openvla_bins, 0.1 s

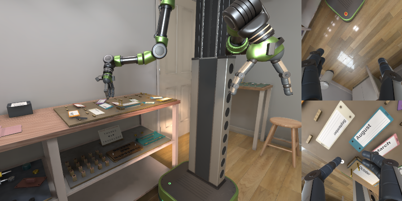R -278 -30 1025, 3 97 22, 6 -22 97, 49, tips 0 -34 145, 12 33 147, -12 33 147. L 332 -31 466, 3 98 22, 97 3 -24, 126, tips 0 75 145, 12 -74 147, -12 -74 147. Base. Camera 295, -3 -97 -22

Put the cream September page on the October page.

121 129 127 128 142 131 100 128 128 128 128 128 128 128 128 128 128 128 128 128 128 128 255 128 128 128 128 128 128 128 128 128 128 128 128
